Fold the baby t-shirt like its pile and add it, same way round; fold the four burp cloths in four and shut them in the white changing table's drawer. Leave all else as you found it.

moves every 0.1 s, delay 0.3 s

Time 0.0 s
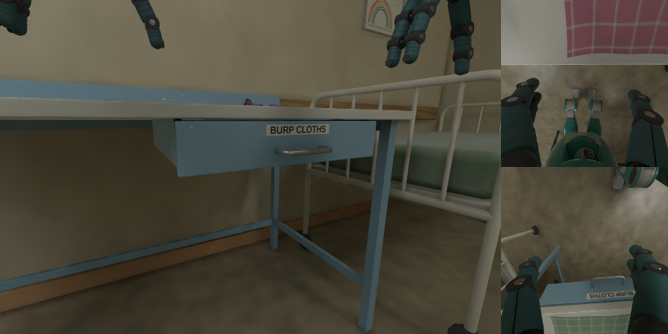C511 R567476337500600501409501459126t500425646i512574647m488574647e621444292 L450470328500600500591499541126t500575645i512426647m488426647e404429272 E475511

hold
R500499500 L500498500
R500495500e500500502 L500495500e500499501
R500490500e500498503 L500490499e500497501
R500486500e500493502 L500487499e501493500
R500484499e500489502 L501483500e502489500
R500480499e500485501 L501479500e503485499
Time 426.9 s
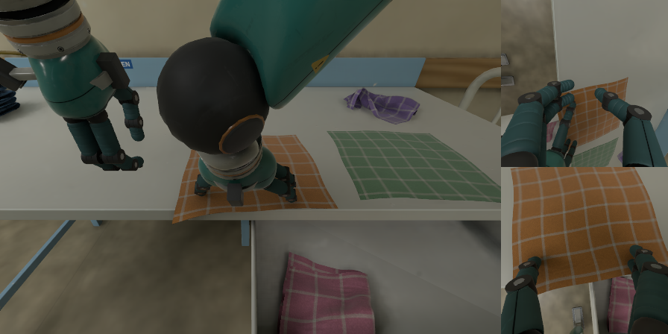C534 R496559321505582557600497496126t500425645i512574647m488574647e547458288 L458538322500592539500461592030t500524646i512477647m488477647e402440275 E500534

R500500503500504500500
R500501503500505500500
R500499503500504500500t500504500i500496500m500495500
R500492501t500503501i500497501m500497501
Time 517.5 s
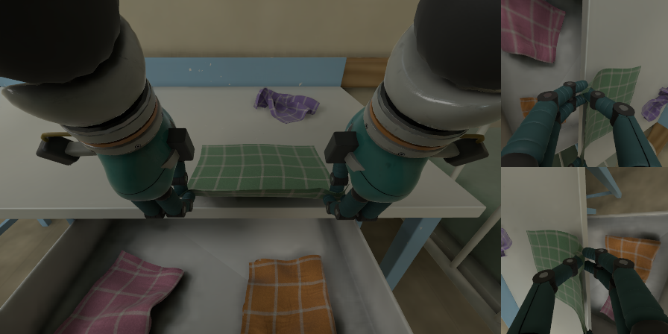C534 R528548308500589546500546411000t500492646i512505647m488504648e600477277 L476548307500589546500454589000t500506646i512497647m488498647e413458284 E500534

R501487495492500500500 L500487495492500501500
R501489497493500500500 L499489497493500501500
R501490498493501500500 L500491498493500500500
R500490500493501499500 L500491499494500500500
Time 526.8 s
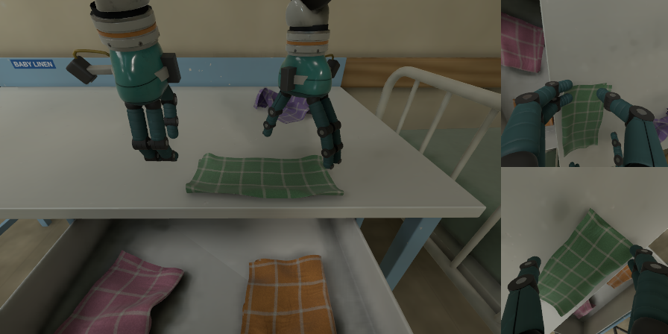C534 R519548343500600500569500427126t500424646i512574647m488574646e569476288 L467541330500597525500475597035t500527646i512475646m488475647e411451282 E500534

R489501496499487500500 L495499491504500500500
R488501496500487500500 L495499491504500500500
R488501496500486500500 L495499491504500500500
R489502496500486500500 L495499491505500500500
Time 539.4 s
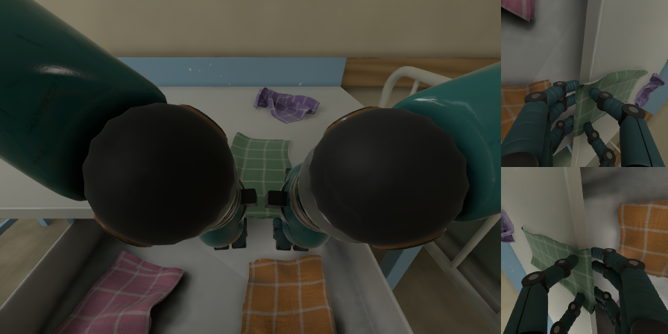C534 R512561313492576564493564423015t500484645i512515646m488516646e587491280 L493561313507576564493436577012t500515645i512485646m488486646e427477287 E500534

R500498500m500497500 L500497500t500496500i500505500m500505500
R500499500 Lt500496500i500505500m500505500
Rt500503500i500497500m500497500 L500500499t500496500i500505500m500505500
Rm500497499 Lt500495500i500506500m500506500
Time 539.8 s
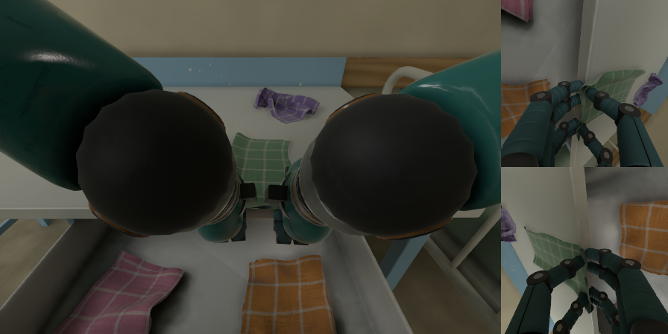C534 R512560313492576564493564423000t500493642i512508644m488509644e587489280 L493560313507576564493436576002t500510645i512491647m488492647e427475287 E500534

Rt500504499i500497499m500497499 Lt500499499i500507499m500507499
Rt500505499i500496499m500496499 Lt500494498i500505498m500506498
Lt500489495i500508496m500509496
Lt500484493i500510494m500511494
Rt500505498i500495498m500494498 Lt500484493i500511495m500512494
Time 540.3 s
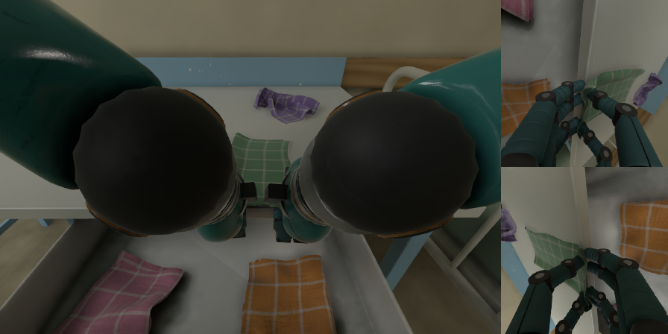C534 R512559313492576564493564423000t500493643i512507645m488508645e587489280 L493559313507576564493436576000t500511647i512495648m488495648e427475287 E500534

hold
Ri500494498 L499501500
Rt500506498
hold
R501500500m500494498
Rt500506497
R501499500i500494498 L500499500
R501495499497500500500m500493497 L499495498497500500500
R501491497495499500500 L499491497495501500500
R501489496494499499500t500507497 L499488497494501500500
R501489496493500499500 L499488496493501500500
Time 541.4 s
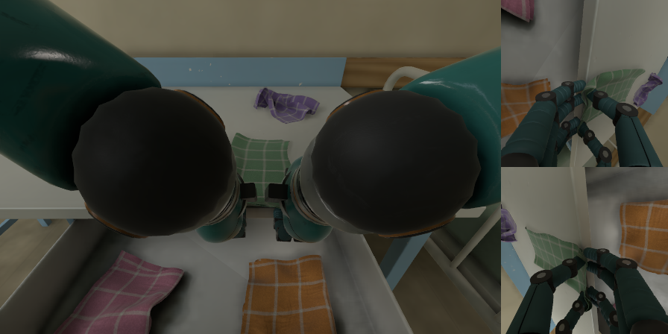C534 R512559313492577564493563423000t500493644i512507645m488508646e587489280 L493559313507577564493436577000t500510647i512494648m488495648e427475287 E500534

R500488496493500500500 L499487496493500500500e497481500
R501488495493499500500 L499486495493500500500e497481500
R501485493492499500500 L499485493492501501500
R501485491491499500500 L499485492491501501500
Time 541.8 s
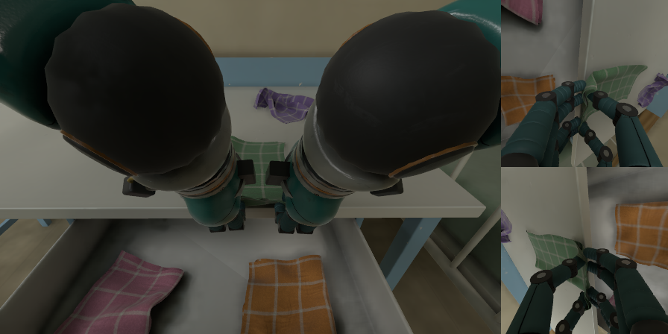C534 R512554311492582556494556417000t500493644i512506646m488508646e588484281 L493555311509582556494444583000t500510647i512494648m488494648e424470287 E500534

R501483491491499500500 L499483491491501500500
R501483490491500500500e503482502 L499483490491501500500
R501484491491500500500 L499483492491501500500
R501486494491499500500 L499485494491501500500
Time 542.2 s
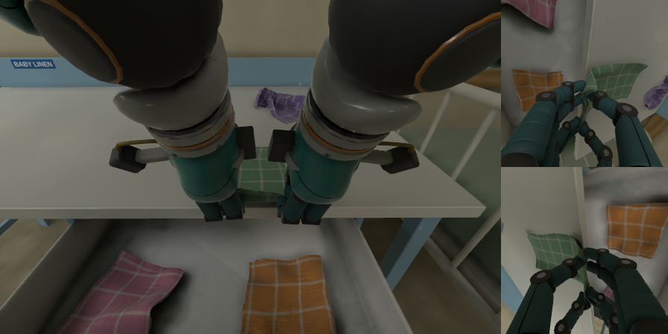C534 R512548308491588546496546411000t500493644i512506646m488508646e590479282 L493548308509588546495454589000t500510647i512494648m488494648e423462287 E500534

R501487497491499500500 L499487496492501500500
R501489498492499499500 L499490498493500501500
R501491499493500499500 L499491500493500501500e500489498
R501492501493500500500 L499491501493501500500
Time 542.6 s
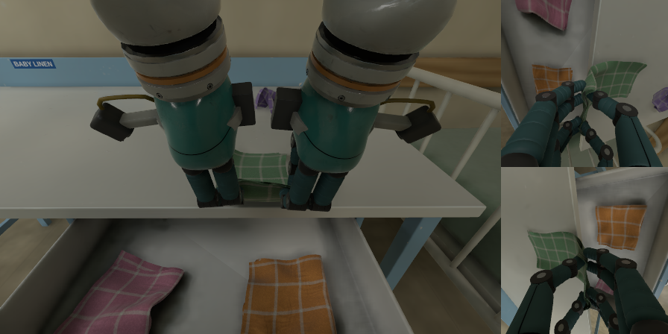C534 R512541304490593534497534406000t500493644i512506646m488508646e591472282 L493541304510593534497466594000t500510647i512494648m488494648e420456286 E500534

R501491504493500500500 L499491504494501500500
R501492508493499500500 L499492508494500500500
R500491513493499500500 L499491513493501500500
R500491517494499500500 L499491518493501500500
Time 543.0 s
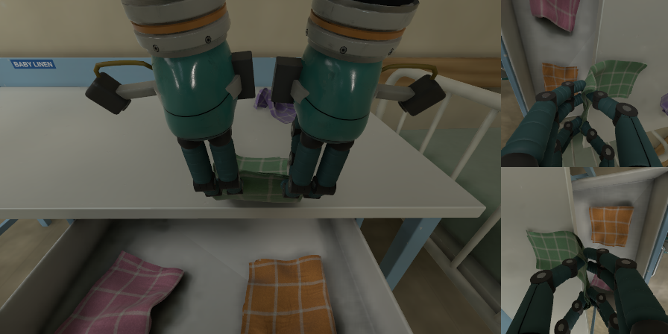C534 R512538304490597524497524403000t500493644i512506646m488508646e591468282 L493538304510596524498476597000t500510647i512494648m488494648e419452285 E500534

R501492520494499500500 L499491521493501500500
R501493522493500500500 L500492522493501500500
R500493521493500500500 L500493521494500501500
R500494517494499500500 L499495517494500501500
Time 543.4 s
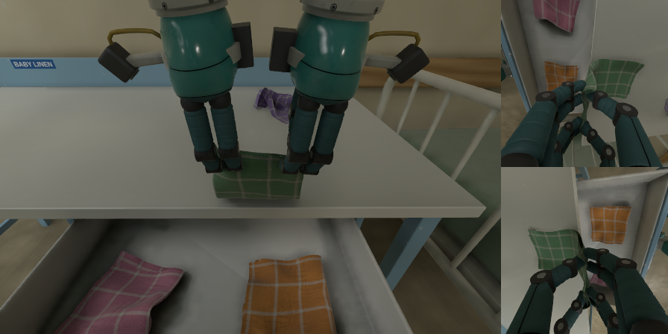C534 R512534310490598515499515401000t500493644i512506646m488508646e590466283 L493534310510598515498485599000t500510647i512494648m488494648e419451285 E500534

R501496510496499500500 L500497510496501500500
hold
L499500500
R500500500
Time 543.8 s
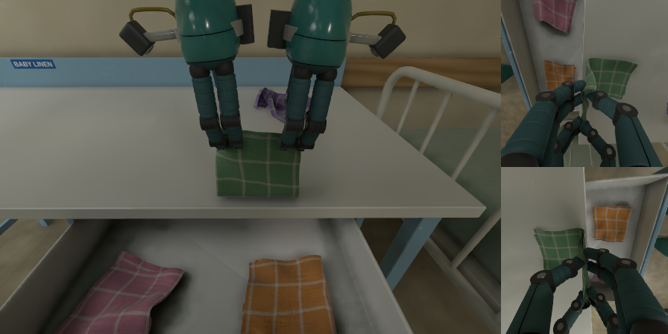C534 R512531317490599505500505400000t500493644i512506646m488508646e587466284 L493531317510599505499495600000t500510647i512494648m488494648e421452286 E500534

hold
hold
hold
R500502505499500500500 L499502506499500500500
R500504511 L499504511
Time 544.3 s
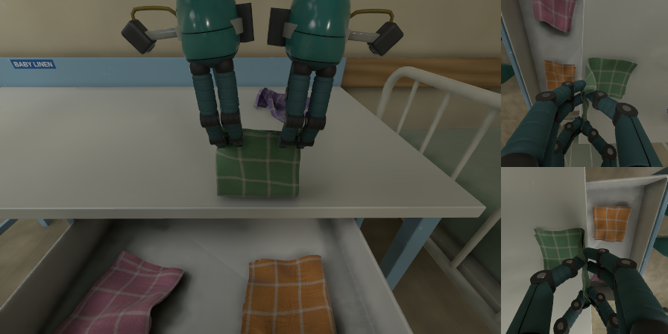C534 R512531318490599505500505400000t500493644i512506646m488508646e586466284 L493531317510599505500495600000t500510647i512494648m488494648e421453286 E500534

R500505514498500500500 L499505514498500500500
R500505515498500500500 L500505515498500500500
R500506515498500500500 L500506515498500500500
R500507515498500500500 L499507516498500500500
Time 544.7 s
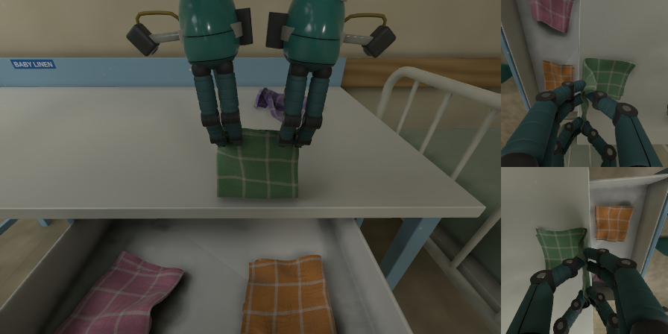C534 R512532321490599503500503400000t500493644i512506646m488508646e585466285 L492532320510599503500497600000t500510647i512494648m488494648e422454286 E500534

R500509516 L499509516
R500511517 L500511517
R500514517 L500513518
R500516518 L499516518
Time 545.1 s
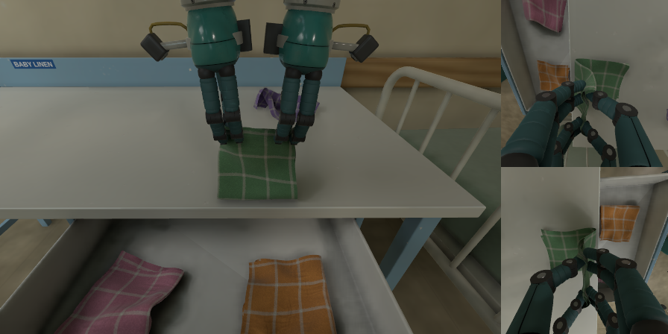C534 R512535327490599500500500400000t500493644i512506646m488508646e581469286 L492535327510599500500500600000t500510647i512494648m488494648e426458287 E500534

R500517518 L499517518
R499517518 L500517518
R500517517 L500518517
R500518516 L500519516
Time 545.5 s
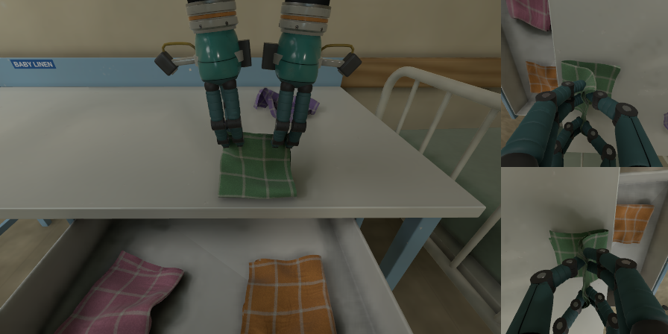C534 R512541335490599500500500400000t500493644i512506646m488508646e575472287 L492541335510599500500500600000t500510647i512494648m488495648e430463288 E500534

R500518515 L500519514
R500517512 L500517512
R500514509 L500513509
R500511506 L500509506
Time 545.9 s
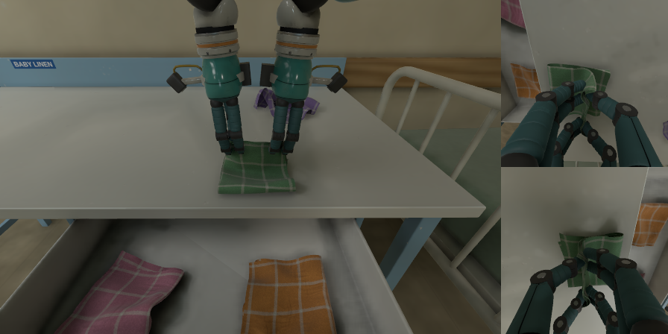C534 R512549342490600500500500400000t500493644i512506646m488508646e568477288 L492549342510599500500500600000t500510647i512494648m488495648e437470289 E500534

R500508504 L500506505
R500507503 L500506503
hold
L500502501
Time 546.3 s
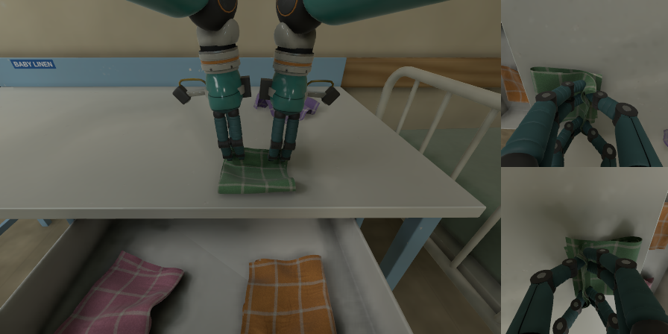C534 R512555345490600500500500400000t500493644i512506646m488508646e562481287 L492554346510599500500500600000t500510647i512494648m488495648e443475288 E500534

hold
hold
Lm500511495
Rt500504498i500497498m500496498 Lt500490495i500507496m500507496
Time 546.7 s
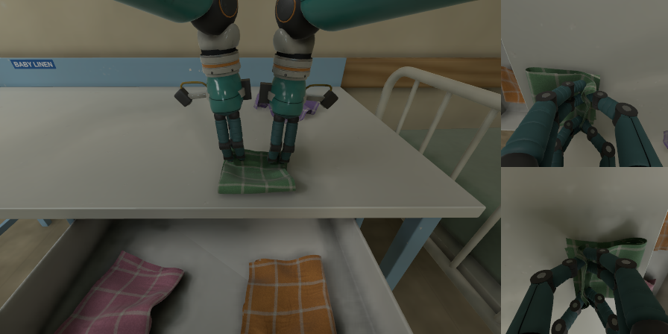C534 R512556346490600500500500400000t500493644i512506646m488508646e561482287 L492555347510599500500500600000t500510646i512494648m488495648e444476288 E500534

R500500501t500498500i500502500m500501500 Lt500497498i500499498m500499498
Rt500494502i500505501m500504501 Lt500503499i500494499m500494499
Rt500494502i500505501m500504501 Li500494500m500493500
Ri500504501 Lt500504500i500495500m500493500
Lt500502500m500497500
Li500499500
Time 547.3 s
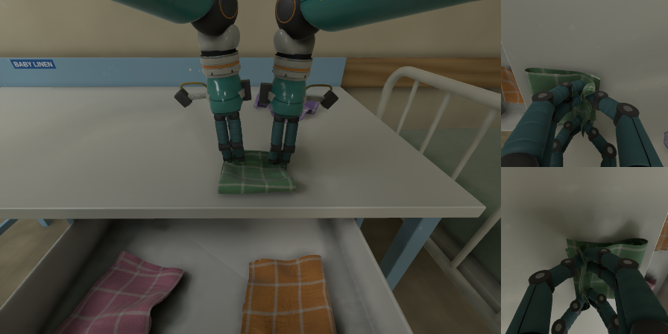C534 R512557346490600500500500400002t500490645i512509646m488510646e560482287 L492556346510599500500500600002t500510645i512491646m488492646e444476288 E500534

Rt500497500i500503500m500503500 Lt500503500i500497500m500498500
hold
Lt500502500i500498500
hold
Rt500497500i500503500m500503500 Lt500503500i500497500m500497500
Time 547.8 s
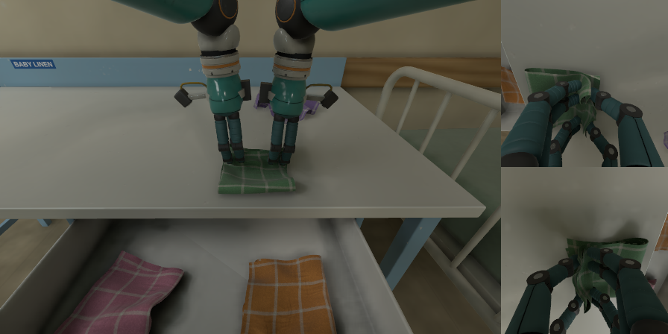C534 R512556346490600500500500400009t500487646i512512646m488512647e561482287 L492556346510600500500500600009t500514645i512487647m488487646e444476288 E500534

Rm500503500
hold
hold
Rt500497500i500503500m500503500 Lt500503500i500497500m500496500
Ri500503500m500503500
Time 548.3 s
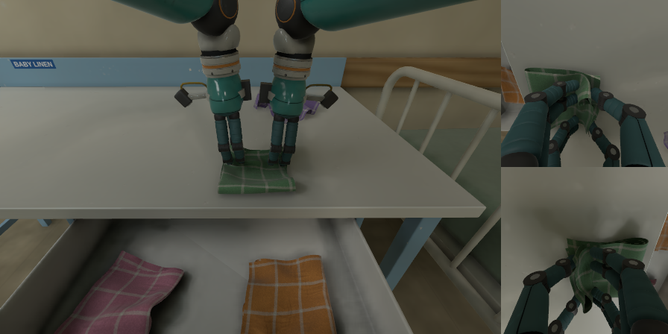C534 R512556346490600500500500400016t500483646i512516646m488516647e560482287 L492555346510600500500500600017t500518646i512484647m488484646e444476288 E500534

hold
Lm500499500
R500499500t500496500i500504500m500504500 L500499500t500504500i500496500m500496500
R500494501t500495500i500506500m500505500 L500494500t500505500i500495500m500495500
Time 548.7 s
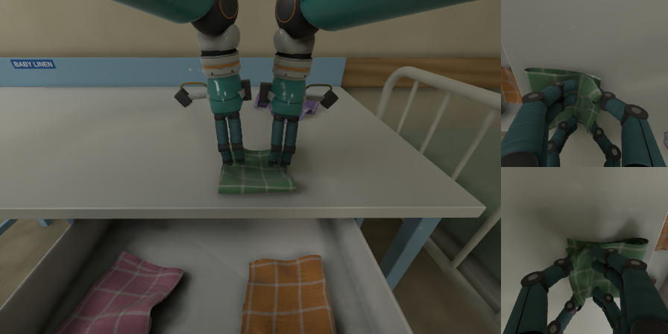C534 R512556346490600500500500400022t500480646i512519646m488519647e560482287 L492556346510600500500500600022t500520646i512481647m488481646e444476288 E500534

R500488501i500505500m500505500 L500488501i500495500
R500485502 L500485502
R500486502t500499500 L500486502
R500491501 L500491501
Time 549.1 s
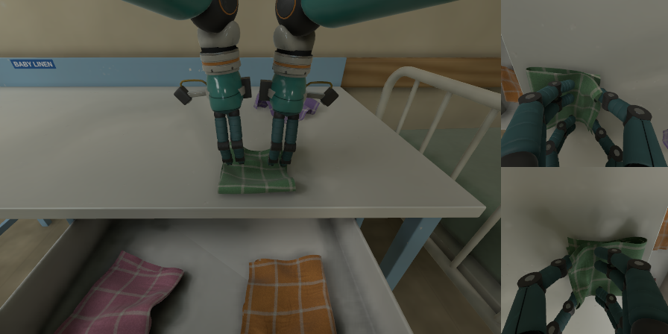C534 R512555346490600500500500400031t500476646i512523646m488523647e561481287 L492554346510600500500500600031t500525646i512477647m488476646e444476288 E500534

hold
hold
hold
R499500492503500499500t500498500i500502500m500502500 L492497496502500501500t500501500
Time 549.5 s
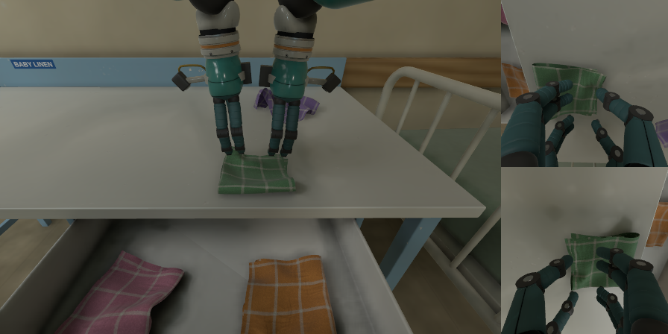C534 R512550347490600500500500400034t500474646i512525647m488525647e561478288 L492549347510599500500500600034t500526646i512475647m488475646e443472289 E500534

R498499483506500498500t500496500i500504500m500504500 L484495491504500502500
R498499477508500498500t500496500 L479493488506500502500
R497499475508500498500t500497500i500503500m500503500 L479493488506500502500
R497499474507500498500t500496500i500503500m500503500 L478493488505500502500
R497498474507500498500t500496500i500504500m500504500 L477493487505499502500e472481495
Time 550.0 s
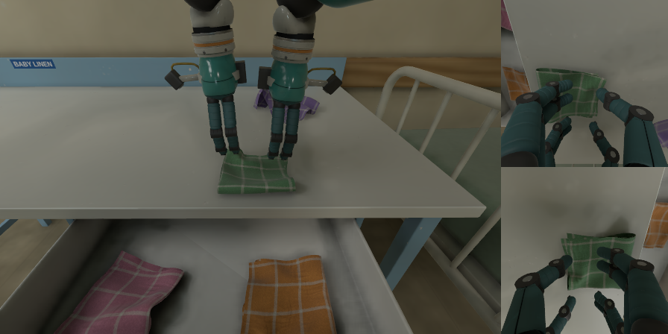C534 R511549344492600505500505400037t500472646i512527647m488527647e567477288 L489548345508600503500497600035t500526646i512475647m488475646e437470289 E500534

R496498474507501498500t500496500i500504500m500504500e511490499 L477493487505499502500
R496498475507501498500t500497500i500504500m500504500 L478492487505500502500
R496498478507500498500t500496500i500504500m500504500 L479493487505500502500
R496499481507500498500i500504500m500504500 L480494487505500503500
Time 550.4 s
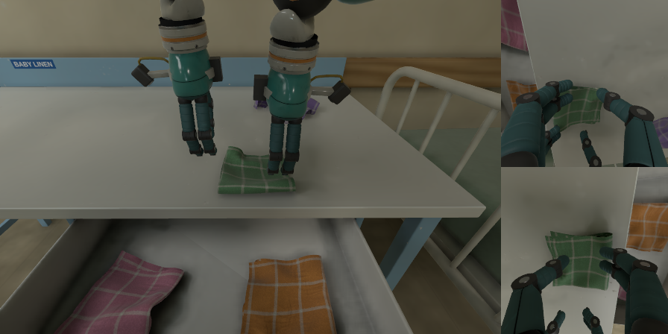C534 R510549333495598517500517401046t500468646i512531647m488531647e576474287 L479545340505599512499488599035t500527646i512475647m488475646e423462287 E500534

R496499484508500497500t500496500i500504500m500504500 L482495488505500503500
R496500488508500497500t500496500i500504500m500504500 L485495489505500502500
R495502491508500499500 L486496490504500501500
R494504493509500500500t500496500i500504500m500504500 L488497491504500500500
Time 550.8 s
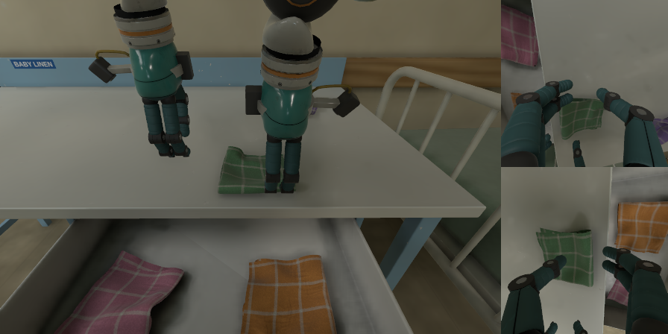C534 R508548323497596528500528404054t500464646i512535647m488535647e579471286 L470542334502598520500480598035t500527646i512475647m488475646e412456283 E500534

R492507495510500500500 L489498491504500500500
R491510496510500500500t500497500i500503500m500503500 L489498491504500500500
R491513496510500500500t500498500i500502500m500502500 L490498491503500500500
R492513496510500500500t500497500i500503500m500503500 L491498491503500500500
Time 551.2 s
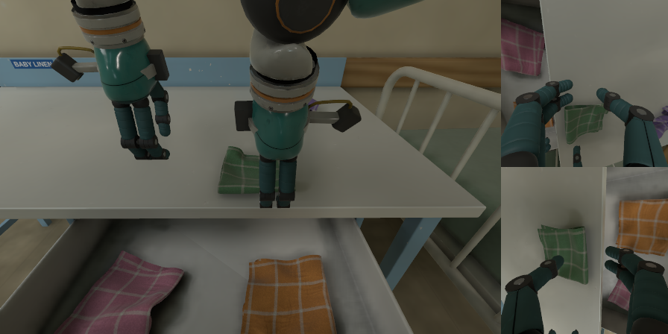C534 R506548319500592540500540408062t500460646i512539647m488539647e577472287 L463540330500596527500473596035t500527646i512475647m488475646e405452280 E500534

R493514497510500500500 L492498492504500500500
R496514498509500500500t500498500i500502500m500502500 L492498492504500500500
R498513500507500500500 L493498493504500500500
R499513502505500500500t500499500i500502500m500502500 L494498494503500500500
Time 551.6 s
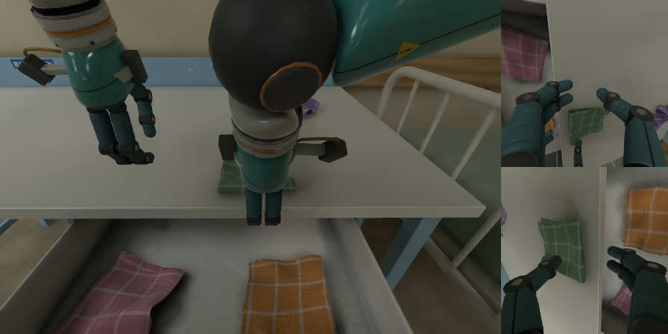C534 R502553317500585553500553415069t500457646i512542647m488542647e573477287 L459539326500594533500467594035t500527646i512475647m488475646e400451276 E500534

R499513503504500500500t500499500e495507499 L496500496502500500500
R500512504503500500500i500501500m500501500
R500511504 L500500500
R501510503
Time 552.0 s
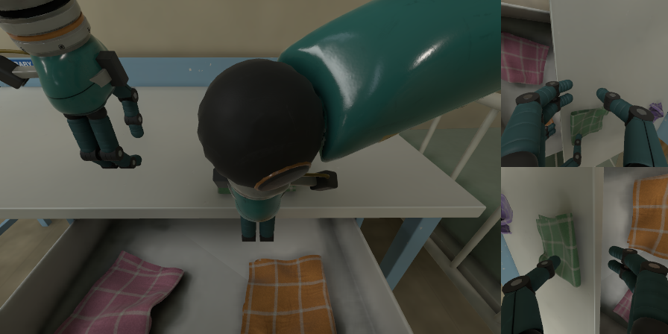C534 R501559317500578562500562422072t500455646i512544647m488544647e570484286 L456538323500592538500462592035t500527646i512475647m488475646e395450274 E500534

R501508503
R500507502
R500507502
R500506502
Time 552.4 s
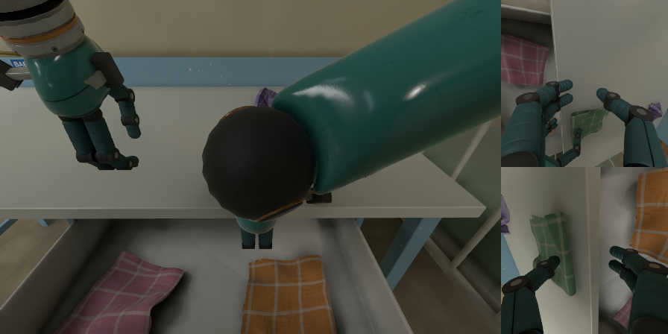C534 R501564319500577564500564423074t500454646i512545647m488545647e568486286 L455538323500592539500461592035t500527646i512475647m488475646e395450273 E500534

R500504501
hold
hold
R500502496
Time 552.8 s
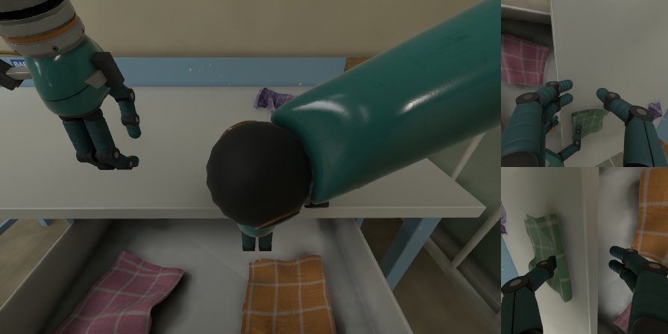C534 R501567320500576564500564424075t500453646i512545647m488545647e568488285 L456538323500592539500461592035t500527646i512475647m488475646e395450273 E500534

R500502492t500503500
R500501490t500504500
R500501489t500505500
R500501489t500505500
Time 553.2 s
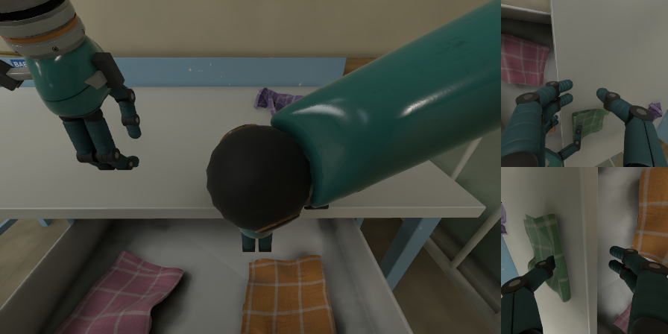C534 R501567320500576565499565424076t500451645i512545647m488545647e568488285 L456538323500592539500461592035t500527646i512475647m488475646e395450273 E500534

R500501489t500506500
R500501489
R500502489t500506500
R500502489t500506500e498500500
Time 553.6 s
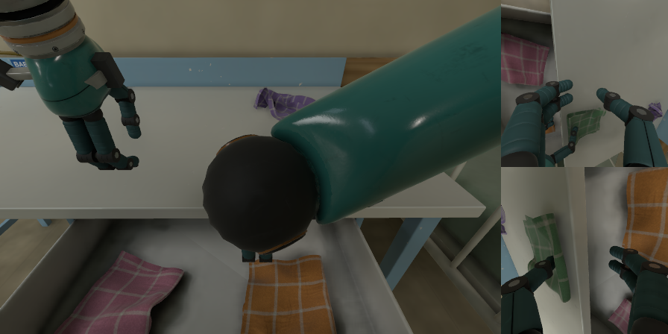C534 R501567316500576565499565424076t500451645i512545647m488545647e568489285 L456538323500592539500461592035t500527646i512475647m488475646e395450273 E500534

R500502489
R500502489t500507500
R501502491
R501502494
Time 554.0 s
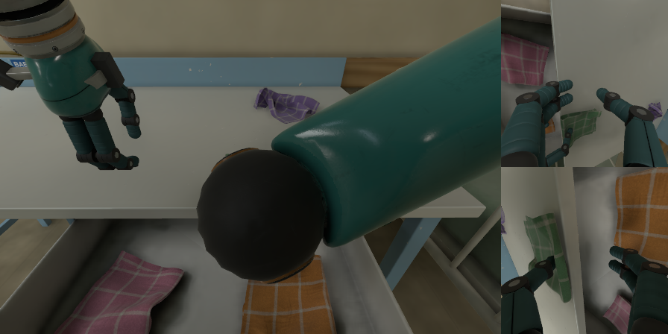C534 R501567311500576565499565424076t500452645i512545647m488545647e568490285 L456538323500592539500461592035t500527646i512475647m488475646e395450273 E500534

hold
hold
R500502499t500507501
Rt500504501
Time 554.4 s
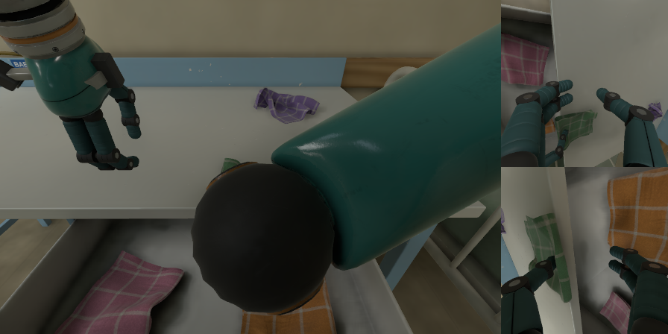C534 R501567308500576565499565424075t500453645i512545647m488545647e568490284 L456538323500592539500461592035t500527646i512475647m488475646e395450273 E500534

R500499499t500506500i500496500m500497500
R500497499t500500499i500497500
R501496500t500503500
R501497500t500508500i500494500m500494500
R500497501t500505500i500495500m500495500
R500497501t500505500i500495500m500495500
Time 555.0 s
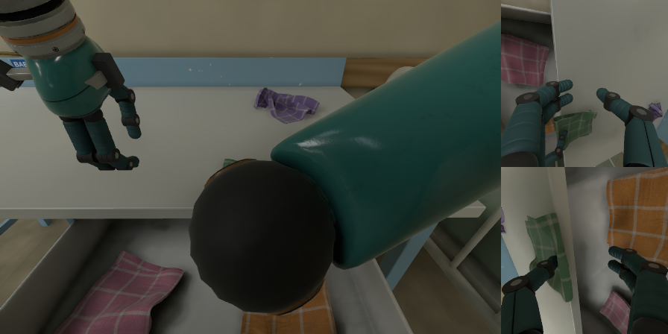C534 R501566308500577564499564423071t500455645i512543647m488543647e568490285 L456538323500592539500461592035t500527646i512475647m488475646e395450273 E500534

R500497502t500501500i500499500m500499500
R500498503t500506500i500496500m500496500
R500498503t500503500
R500499503t500505500i500495500m500495500
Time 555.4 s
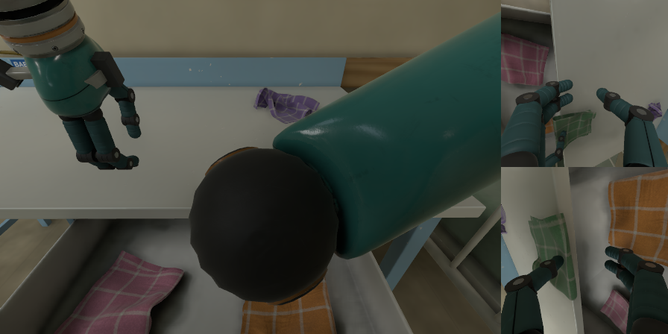C534 R501565308500577564499564423061t500460645i512538647m488538647e568489285 L456538323500592539500461592035t500527646i512475647m488475646e395450273 E500534

R500499503t500505500i500495500m500495500
R500499503t500505500i500495500m500495500
R500498503t500505500i500495500m500495500
R500498503t500502500i500498500m500498500
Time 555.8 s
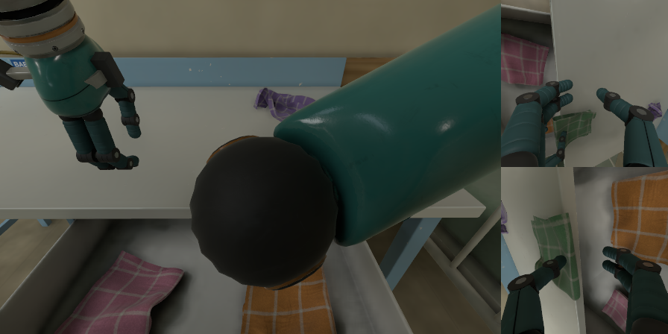C534 R501564309500577564500564423053t500465646i512534647m488534647e568488285 L456538323500592539500461592035t500527646i512475647m488475646e395450273 E500534

R500499503t500507499i500494499m500494499
R500499503t500505500i500495500m500494500
R500499502t500505500i500495500
R500499502t500504500i500496500m500495500
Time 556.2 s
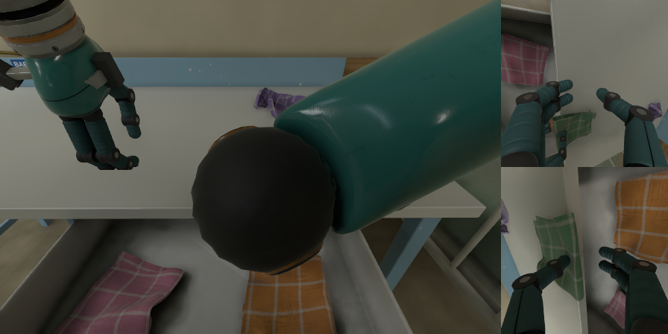C534 R501563311500577564500564423042t500470646i512529647m488529647e569488285 L456538323500592539500461592035t500527646i512475647m488475646e395450273 E500534

R500499502t500505500i500495500m500495500
R500498502t500503499i500498499m500497499
R500498501t500507498i500494499m500494499
R500499501t500504500i500496500m500495500
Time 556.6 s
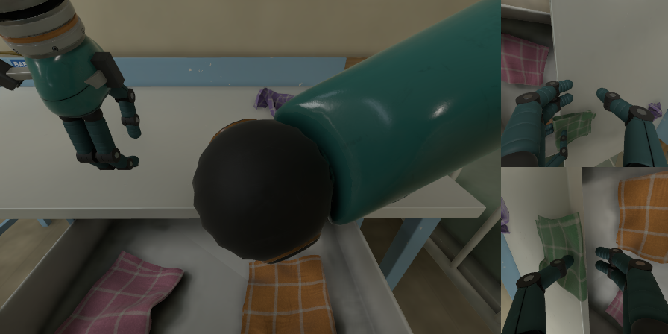C534 R501563312500577564499564423030t500476645i512523646m488523647e569487285 L456538323500592539500461592035t500527646i512475647m488475646e395450273 E500534

R500498501
R500498501t500502502i500497501m500496501
R500497501t500503500i500496500m500496500
R500496501t500505500i500496500m500495500
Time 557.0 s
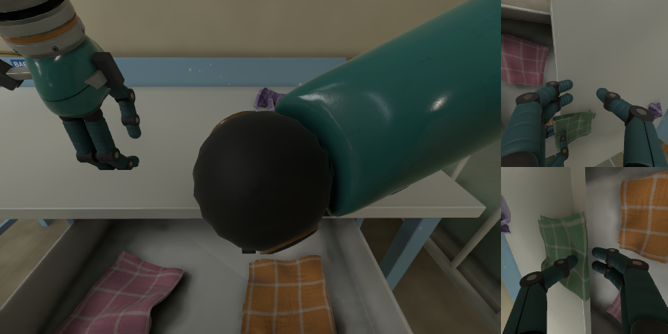C534 R501562312500577564500564423019t500482644i512518646m488517646e569487285 L456538323500592539500461592035t500527646i512475647m488475646e395450273 E500534

R500496500t500505500i500495500m500495500
R500497500t500505500i500496500m500495500
Rt500505500i500495500m500495500
R500498501t500505500i500495500m500495500
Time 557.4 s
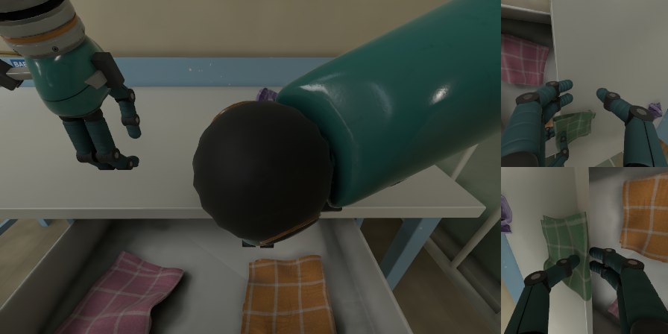C534 R501561313500577564500564423012t500485645i512514646m488513647e569486286 L456538323500592539500461592035t500527646i512475647m488475646e395450273 E500534

Rt500505500i500495500m500494500
Rt500506500i500495500m500494500
Rt500502499i500494500m500493499
Ri500493499m500493498
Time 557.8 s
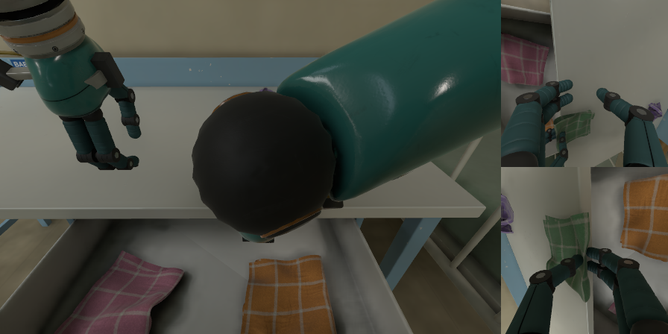C534 R501559313500577564500564423002t500490646i512510647m488508647e569485286 L456538323500592539500461592035t500527646i512475647m488475646e395450273 E500534

Ri500492499
Rt500511496i500494497m500492496
Rt500517493i500491495m500488494
Rt500521490i500488493m500485493
